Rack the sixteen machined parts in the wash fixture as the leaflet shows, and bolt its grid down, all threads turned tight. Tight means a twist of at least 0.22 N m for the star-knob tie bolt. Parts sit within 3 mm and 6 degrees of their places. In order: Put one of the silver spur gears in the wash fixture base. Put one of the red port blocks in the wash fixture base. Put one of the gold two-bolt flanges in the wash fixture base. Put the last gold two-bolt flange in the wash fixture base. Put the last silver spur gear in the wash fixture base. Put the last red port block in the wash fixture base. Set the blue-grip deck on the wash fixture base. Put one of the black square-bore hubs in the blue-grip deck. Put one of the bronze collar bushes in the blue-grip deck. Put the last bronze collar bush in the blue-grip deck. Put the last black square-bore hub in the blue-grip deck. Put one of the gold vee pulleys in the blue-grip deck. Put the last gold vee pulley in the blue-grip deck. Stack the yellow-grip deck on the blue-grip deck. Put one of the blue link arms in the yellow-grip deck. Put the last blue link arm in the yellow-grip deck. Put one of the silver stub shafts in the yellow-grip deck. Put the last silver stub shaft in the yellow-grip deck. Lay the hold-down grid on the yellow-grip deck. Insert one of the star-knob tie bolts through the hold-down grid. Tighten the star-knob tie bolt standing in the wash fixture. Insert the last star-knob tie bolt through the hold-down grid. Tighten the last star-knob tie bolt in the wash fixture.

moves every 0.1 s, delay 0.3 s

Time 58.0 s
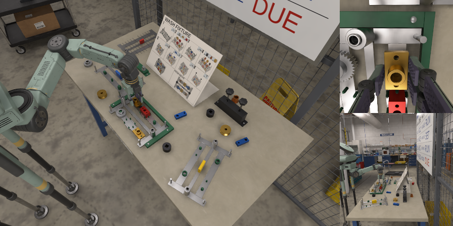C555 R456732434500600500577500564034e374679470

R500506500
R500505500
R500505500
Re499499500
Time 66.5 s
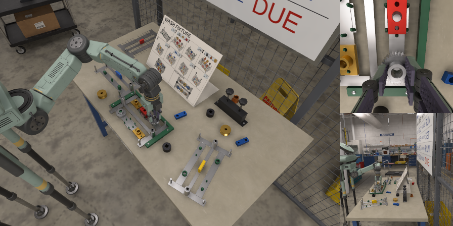C555 R481726405500600500577500564026e405667453

R499504501
R499505501
R500505500
R500505500
R500505500
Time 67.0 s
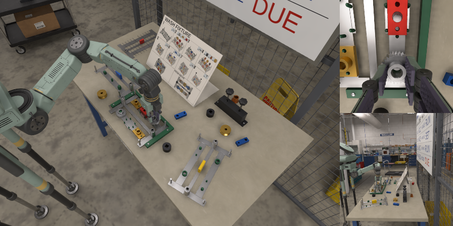C555 R481727405500600500577500564026e405668454

R500505500
R500504500
R500504500
R500505500
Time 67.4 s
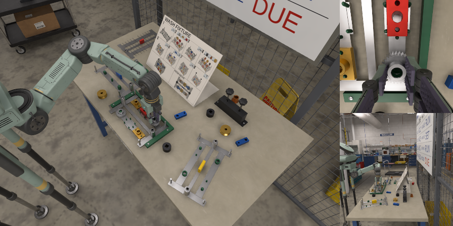C555 R481730405500600500577500564026e405669454

R499505500
R499504500
hold
hold
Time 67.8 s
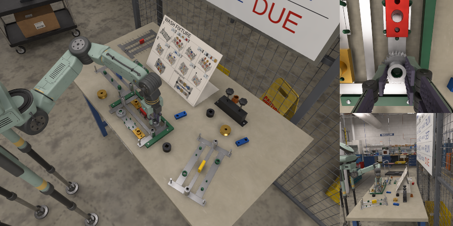C555 R481732405500600500577500564026e405671454

R500499500500500500500
hold
hold
hold
R500500500500500500526
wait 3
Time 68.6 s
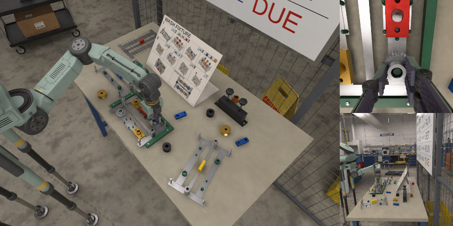C555 R481733405500600500577500564026e405671455

hold
hold
R499497501
R495486504
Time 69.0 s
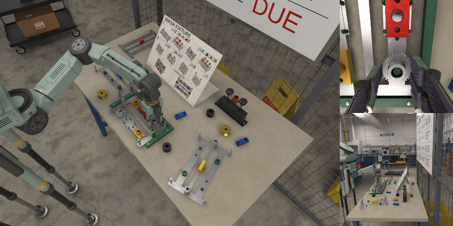C555 R481733405500600500577500564046e405671455

R487477511500499500500
R474477525500496500500e469487513
R462482537500493501500e454488519
R457486541500491501500e446492520
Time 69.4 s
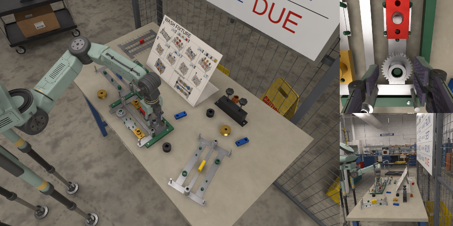C555 R480731406500600500577500564052e404670455

R457489541500490500500e445495517
R456490541500489501500e444497514
R456491542500489501500e444499510
R456491542500489501500e445499505
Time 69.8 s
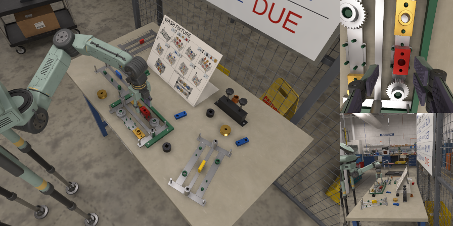C555 R465722420500600500570499571052e385665462

R456490542500488501500e446499501
R455490543500487501500e446500498
R456491543500487501500e449501495
R456490542500487501500e452502492
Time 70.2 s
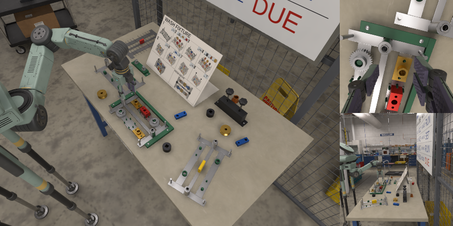C555 R446718439501600500558499582052e360665467

R455490542500487501500e454502489
R455490543500487500500e458503488
R455490543500487501500e462502487
R456490542500488501500e467501486
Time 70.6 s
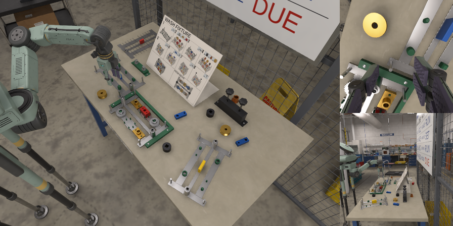C555 R426713457500600500540500591052e337665465

R457490542500489501500e472502487
R456490543500489500500e475501487
R456491543501490500500e479501488
R458491540501491501500e484500490
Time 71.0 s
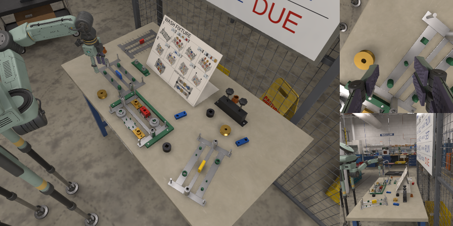C555 R406709476500600500522500597052e319666459

R462491537500492501500e489500493
R469493530501495501500e493499495
R478496521501497501500
R490498510
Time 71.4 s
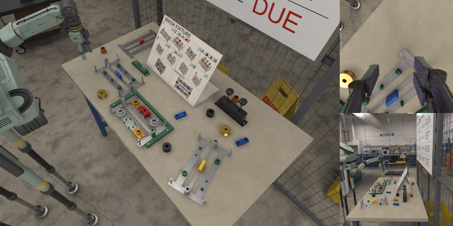C555 R387704494501600500507500600052e310667454

hold
R501500500
hold
hold
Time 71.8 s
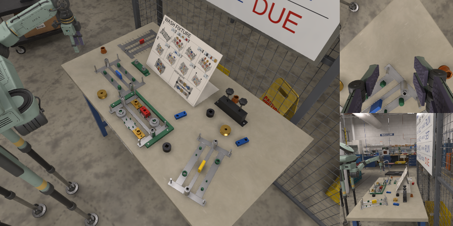C555 R377702504500600500501500600052e307668452

hold
hold
B500502499
B500505497
B500507496
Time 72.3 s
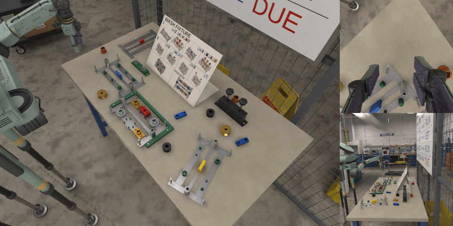C555 R377702504500600500501500600052e308667453

B500509495
B500511493
B500513492
B500514491
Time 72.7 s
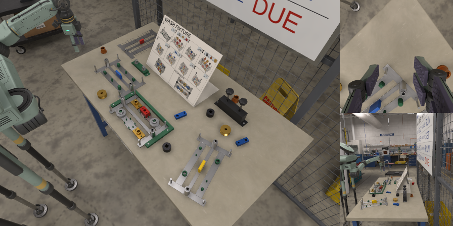C555 R377702505500600500502500600052e307667454

B500516490
B500518489
B500521488
B500523486
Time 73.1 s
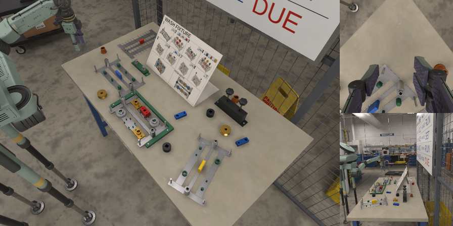C555 R377702508500600500505500600052e306667458

B500525485
B500526484
B501527483
B501529482
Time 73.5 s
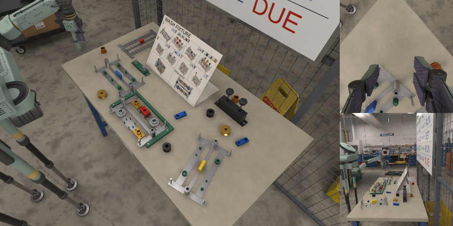C555 R378702512500600500509500600052e305667465

B500530482
B500532481
B500534479
B501536478
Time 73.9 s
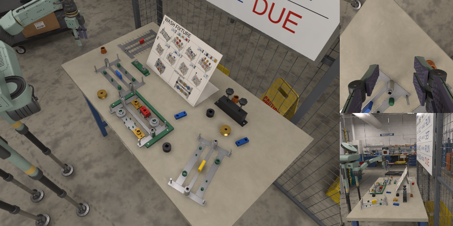C555 R379702518500600500514500599052e303667475

B501537478
B500537478
B500538477
B501540475
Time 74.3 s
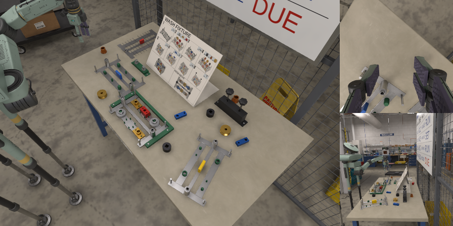C555 R380702526500600500521500598052e302667487

B501541475
B501542475
B500543475
B500543474
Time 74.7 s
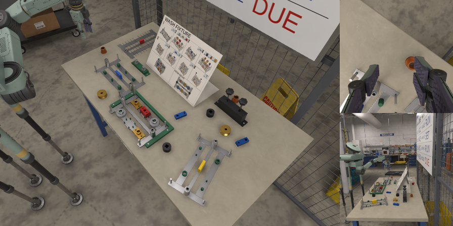C555 R382702534500600500528500596052e302667501

B501544473
B501544473
B501545473
B501546472
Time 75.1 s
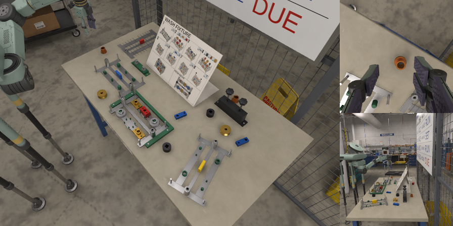C555 R385702543500600500535500594052e302667516

B501546472
B501546472
B501545473
B501545473
